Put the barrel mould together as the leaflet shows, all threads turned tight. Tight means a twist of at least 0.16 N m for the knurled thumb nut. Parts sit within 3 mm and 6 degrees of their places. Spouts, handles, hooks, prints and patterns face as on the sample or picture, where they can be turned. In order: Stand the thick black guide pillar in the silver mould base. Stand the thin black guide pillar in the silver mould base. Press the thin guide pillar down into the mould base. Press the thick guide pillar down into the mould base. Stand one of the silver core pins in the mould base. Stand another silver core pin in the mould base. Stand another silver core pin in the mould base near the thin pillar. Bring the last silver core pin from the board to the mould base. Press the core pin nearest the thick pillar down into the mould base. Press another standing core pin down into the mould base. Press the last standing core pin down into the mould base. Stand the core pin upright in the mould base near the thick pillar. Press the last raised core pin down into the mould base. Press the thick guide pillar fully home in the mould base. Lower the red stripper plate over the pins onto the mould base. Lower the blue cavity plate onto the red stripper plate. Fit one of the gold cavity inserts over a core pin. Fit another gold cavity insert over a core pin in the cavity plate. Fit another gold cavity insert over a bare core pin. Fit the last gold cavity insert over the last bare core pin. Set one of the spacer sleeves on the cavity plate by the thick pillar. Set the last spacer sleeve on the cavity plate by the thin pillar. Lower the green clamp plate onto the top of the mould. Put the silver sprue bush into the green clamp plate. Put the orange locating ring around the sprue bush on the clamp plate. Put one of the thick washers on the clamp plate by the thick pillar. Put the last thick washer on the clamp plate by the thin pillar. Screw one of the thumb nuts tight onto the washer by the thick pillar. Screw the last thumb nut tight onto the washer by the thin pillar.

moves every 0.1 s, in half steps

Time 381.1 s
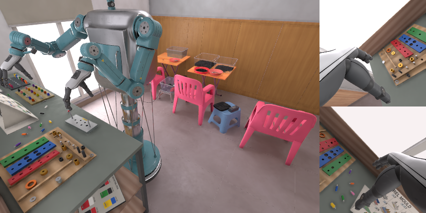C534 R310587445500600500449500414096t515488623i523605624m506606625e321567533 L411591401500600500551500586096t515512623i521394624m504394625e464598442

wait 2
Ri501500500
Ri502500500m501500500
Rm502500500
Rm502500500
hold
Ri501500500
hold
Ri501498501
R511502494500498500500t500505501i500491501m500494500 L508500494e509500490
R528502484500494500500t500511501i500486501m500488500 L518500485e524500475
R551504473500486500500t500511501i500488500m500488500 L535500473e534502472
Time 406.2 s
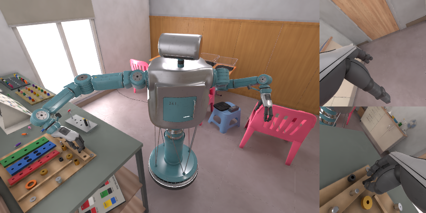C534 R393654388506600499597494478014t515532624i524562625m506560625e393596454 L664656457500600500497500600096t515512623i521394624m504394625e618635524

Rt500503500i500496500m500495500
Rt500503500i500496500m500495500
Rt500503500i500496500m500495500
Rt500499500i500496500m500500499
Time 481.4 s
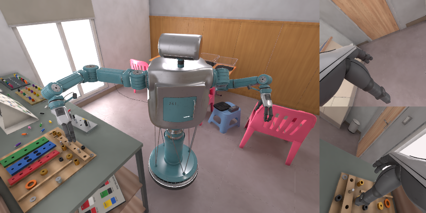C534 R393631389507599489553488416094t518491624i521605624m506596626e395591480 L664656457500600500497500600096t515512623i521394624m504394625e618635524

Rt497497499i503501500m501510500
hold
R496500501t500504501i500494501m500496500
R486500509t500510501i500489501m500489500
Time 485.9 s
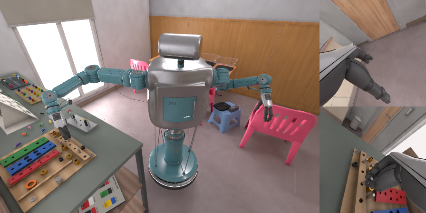C534 R374649404506599489552488416000t515537624i524552626m507554625e396593487 L664656457500600500497500600096t515512623i521394624m504394625e618635524

R497470596499508498500t501511496
R495486606499508498500m499494497
R494498612499508498500
R496506610499508498500
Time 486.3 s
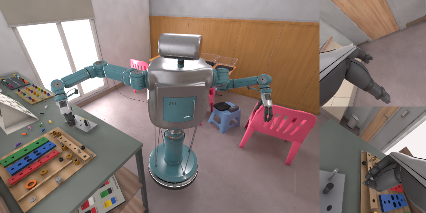C534 R373644428506599488546487412000t515538624i524552626m506554625e404592504 L664656457500600500497500600096t515512623i521394624m504394625e618635524

R497520599500508497500
R497534581502506499500
R497542549500504500500
R498540523500504500500
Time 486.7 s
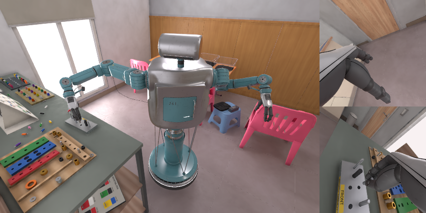C534 R372649444506599488542486410000t515538624i524552626m506554625e411595513 L664656457500600500497500600096t515512623i521394624m504394625e618635524

R498524507
hold
hold
hold
hold
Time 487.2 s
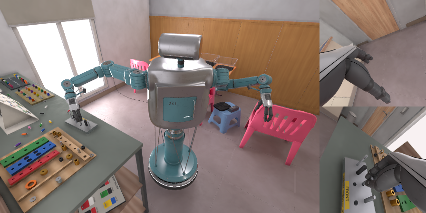C534 R372653446506599487541486410000t515538624i524552626m506554625e412596513 L664656457500600500497500600096t515512623i521394624m504394625e618635524

R500500497502498499500
R500502497503498497500
R499504496503500497500
R497504497503500497500
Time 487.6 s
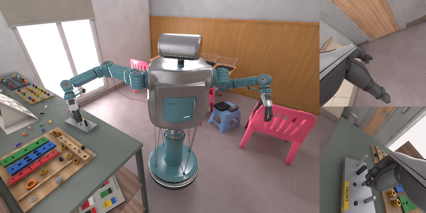C534 R372653445507599489542487410000t515538624i524552626m506554625e411596512 L664656457500600500497500600096t515512623i521394624m504394625e618635524

R499506498
R500510500
R500514500
R500514500
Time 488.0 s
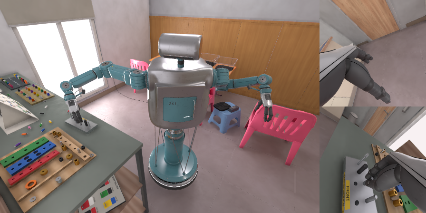C534 R372655445508599490542487410000t515538624i524552626m506554625e410597511 L664656457500600500497500600096t515512623i521394624m504394625e618635524

R500510500
R500508500
hold
hold
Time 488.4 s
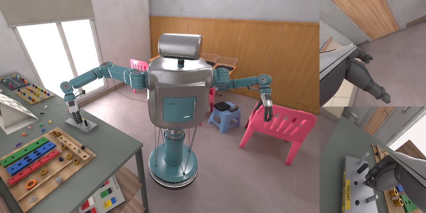C534 R372656445508599489542487410000t516539624i524551625m506554625e410597511 L664656457500600500497500600096t515512623i521394624m504394625e618635524

R500502500t500507498m500495498
R500500500t500502499i500499499m500498499
R500498500t500499500i500501500m500501500
R501494502t500499500
R501476502t500498500i500502500m500502500
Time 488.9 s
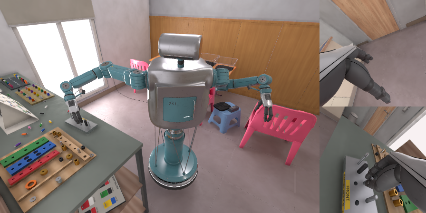C534 R372655445508599490542487410002t515537624i524552626m506555626e410597511 L664656457500600500497500600096t515512623i521394624m504394625e618635524

R502458493t500498500i500502500m500502500
R515458462t500494500i500507500m500506500
R528470427501500502500t500491500i500513500m500510500
R536482405t500493500i500511500
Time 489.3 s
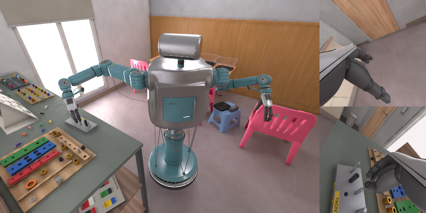C534 R375648437508599490542488410013t515532624i524559625m506561626e409593510 L664656457500600500497500600096t515512623i521394624m504394625e618635524

R539490397498500501500
R541492396
R540494394498500501500
R540494394
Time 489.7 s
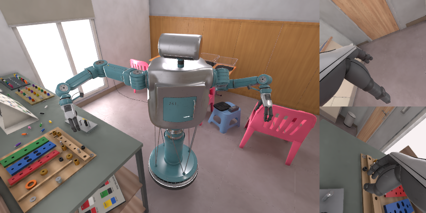C534 R383646415507599490542488410023t515528624i524566625m506566626e403591501 L664656457500600500497500600096t515512623i521394624m504394625e618635524

R541494396497500503500
R539498403
R534502412
R524510435
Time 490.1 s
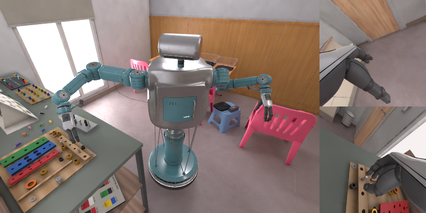C534 R391645394506599489542488410023t515528624i524566625m506566626e397590487 L664656457500600500497500600096t515512623i521394624m504394625e618635524

R516516460
R507514484
hold
hold
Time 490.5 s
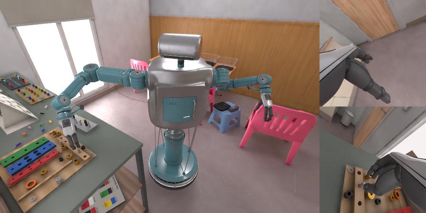C534 R394648389506599489542488410023t515528624i524566625m506566626e395591482 L664656457500600500497500600096t515512623i521394624m504394625e618635524

hold
hold
R499512498501502502500
R499526498
R500534500
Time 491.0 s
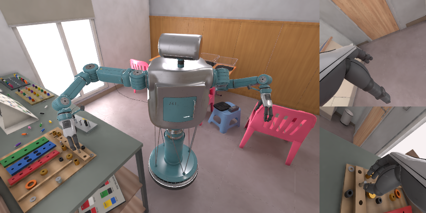C534 R393650389505599489541488410023t515528624i524566625m506566626e395591482 L664656457500600500497500600096t515512623i521394624m504394625e618635524

R498534501
R500528500498500501500
R500520500
R500512500
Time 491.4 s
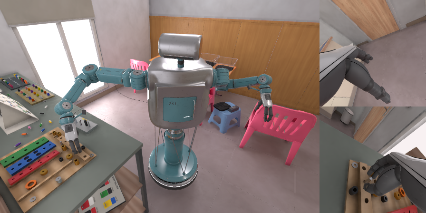C534 R393656389505599489541488410023t515528624i524566625m506566626e395592481 L664656457500600500497500600096t515512623i521394624m504394625e618635524

hold
hold
hold
Rt500504501i500495500m500494500
hold
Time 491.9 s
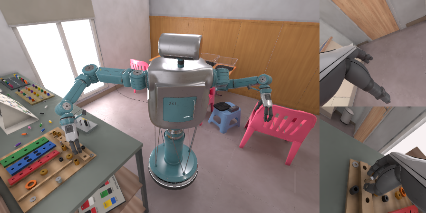C534 R393657389504599489541488410020t515529624i524564626m506564626e395592481 L664656457500600500497500600096t515512623i521394624m504394625e618635524

Rt500505500i500495500
Rt500506500i500494500m500494500
Rt500506500i500494500m500494500
Ri500494500m500494500
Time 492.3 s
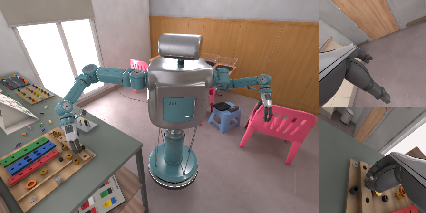C534 R393657389504599489541488410006t515535625i524557626m506556626e395592481 L664656457500600500497500600096t515512623i521394624m504394625e618635524

Rt500505500i500494500m500494500
Rt500506500i500494500m500495500
Rt500504499i499498499m500498499
Rt500508497i498497498m500497497
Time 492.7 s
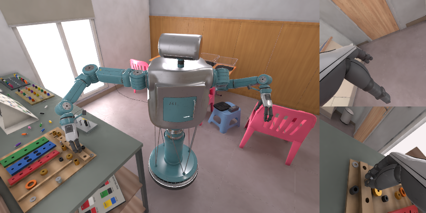C534 R393657389504599489541488410002t516537626i525554627m506554627e395592481 L664656457500600500497500600096t515512623i521394624m504394625e618635524

Rt501511495i498496497m500495496
Rt501511496i499498498m500496497
Rt501508497i500499498m500497498
R500496500i499497498
